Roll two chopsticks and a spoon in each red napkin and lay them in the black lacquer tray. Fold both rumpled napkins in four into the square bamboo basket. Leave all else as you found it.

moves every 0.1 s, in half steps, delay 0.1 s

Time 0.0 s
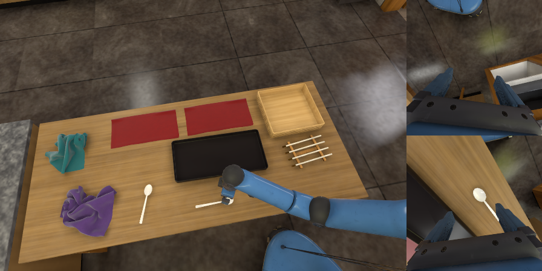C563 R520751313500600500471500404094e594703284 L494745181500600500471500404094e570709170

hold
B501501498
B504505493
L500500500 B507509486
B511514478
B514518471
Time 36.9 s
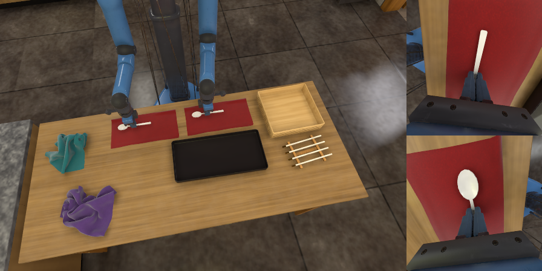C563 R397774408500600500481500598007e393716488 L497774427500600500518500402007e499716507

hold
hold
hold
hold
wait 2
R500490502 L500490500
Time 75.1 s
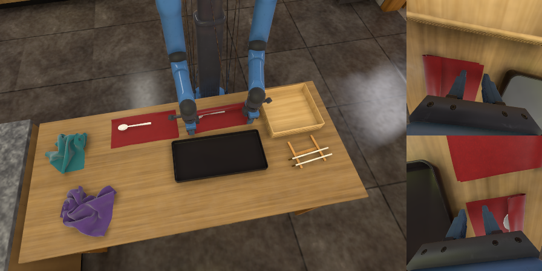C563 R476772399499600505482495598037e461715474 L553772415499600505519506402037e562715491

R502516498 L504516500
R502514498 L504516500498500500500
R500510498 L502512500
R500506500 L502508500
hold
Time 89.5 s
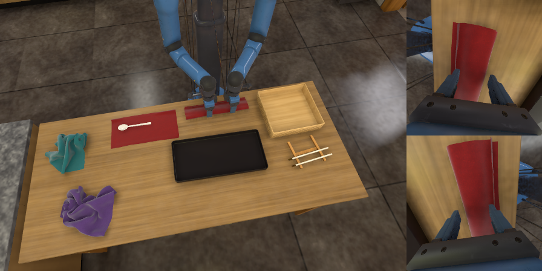C563 R499771428500600500481500598065e453716494 L531771435500600500519501402066e564716508

R500518500 L500518500
R500514502 L500514500
R500508500 L500510500
R498504500
hold
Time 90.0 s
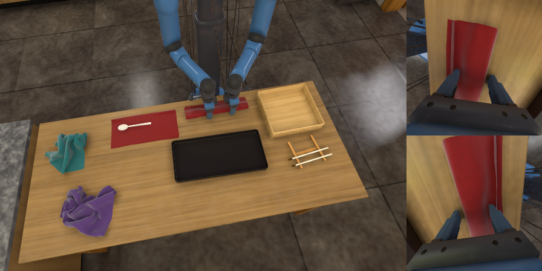C563 R499775428500600500481500598065e453716494 L531775435500600501519501402066e564716507

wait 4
R500498502
L500498502
hold
hold
hold
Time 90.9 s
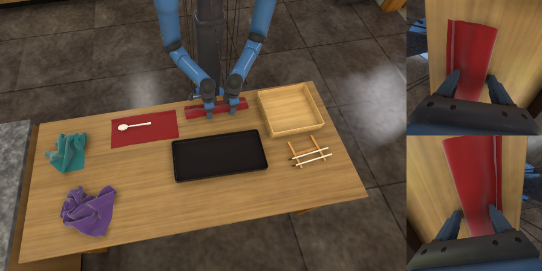C563 R499775429500600500481500598065e453716494 L531775435500600500519500402066e564716508

R500500500500500500497 L500500500500500500497
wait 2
R500500500500500500497
hold
R500498500500500500497 L500500500500500500497
hold
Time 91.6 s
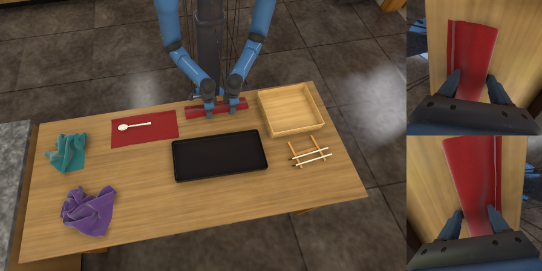C563 R499775429500600500481500598057e453716494 L531775435500600500519500402059e564716508

R500500500500500500497 L500500500500500500497
hold
R500500500500500500497 L500498500500500500497
hold
R500500500500500500497 L500500500500500500497
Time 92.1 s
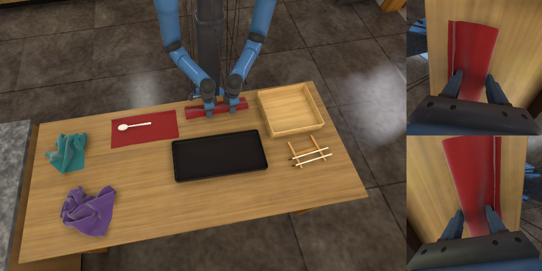C563 R499775429500600500481500598051e453716494 L531775435500600501519501402054e564716508

hold
R500500500500500500497 L500500500500500500497
hold
R500498500500500500497 L500500500500500500497
hold
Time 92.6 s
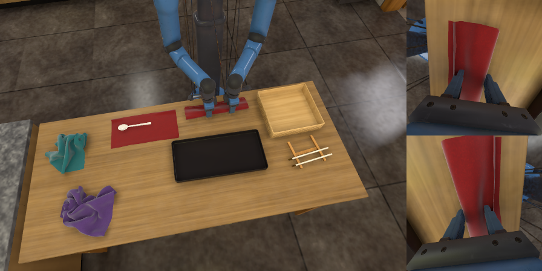C563 R499775429500600500481500598042e453716494 L531775435500600501519501402044e564716508

R500500500500500500497 L500498500500500500497
hold
R500500500500500500497 L500500500500500500497
hold
R500500500500500500497 L500500500500500500497
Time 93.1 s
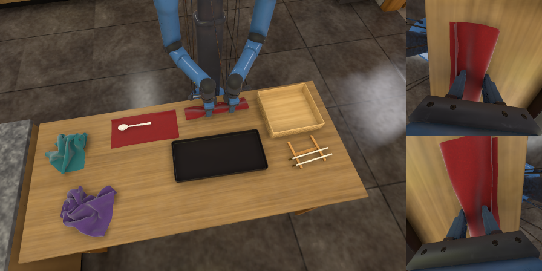C563 R499775429500600500481500598036e453716494 L531775435500600501519501402039e564716508

hold
R500500500500500500497 L500500500500500500497
hold
R500500500500500500497 L500500500500500500497
hold
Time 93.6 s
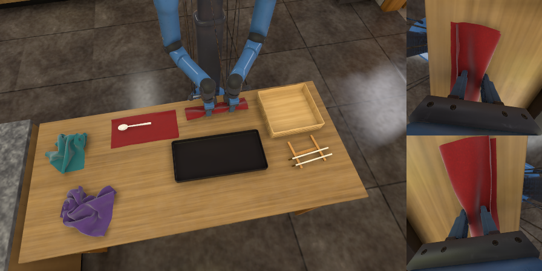C563 R499775429500600500481500598029e453716494 L531775435500600501519501402030e564716507

R500502500500500500497 L500500500500500500497
hold
R500502500500500500497 L500500498500500500497
hold
L500502500500500500497
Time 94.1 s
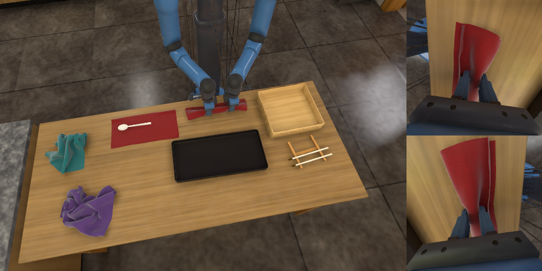C563 R499775429500600500482500598025e453716494 L531775435500600501519501402025e564716507

hold
L500502500500500500497
hold
L502500498500500500497
hold
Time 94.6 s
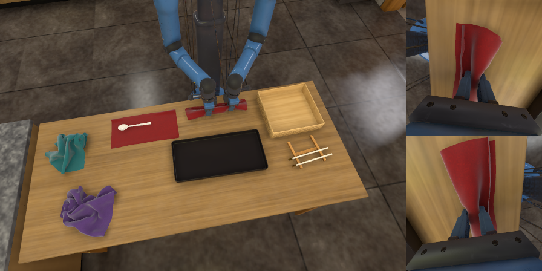C563 R499775429500600500482500598025e453716494 L530775435499600501519501402018e564716507

L500502500498500500497
hold
L502500500
hold
hold
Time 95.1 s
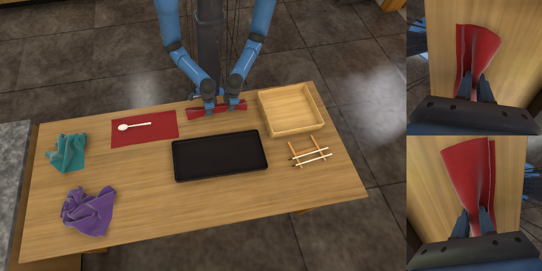C563 R499775429500600500482500598025e453716494 L531775435499600500519500402017e564716508

R498498500500498502497 L500498500
R500492500 L500492500
R500486500500500500500 L502484498
R500480498500500500497 L502480498
R500476498 L500476498502500500497
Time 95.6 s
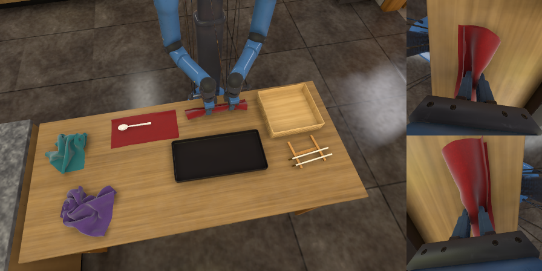C563 R499772428500600500481500598020e453716494 L531772435499600500519500402016e564716508

R500474498500500500497 L500474498
R500474498 L500474498
R500474496500500500497 L500476496
R500474488 L500476488
R500476478500500500497 L500478480500500498497
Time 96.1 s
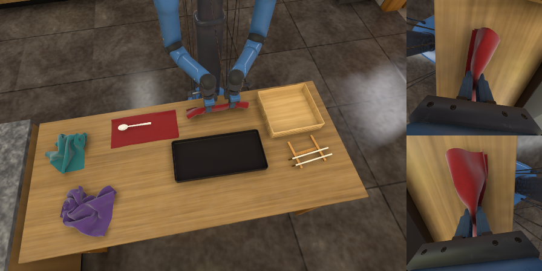C563 R499766428500600500481500598014e454716493 L531766434499600501519501402014e564716506

R502478466 L500478468500500498507
R502478458 L500478458500500500507
R500480454 L498480452
R500482452 L498482452
R501486450 L499486450
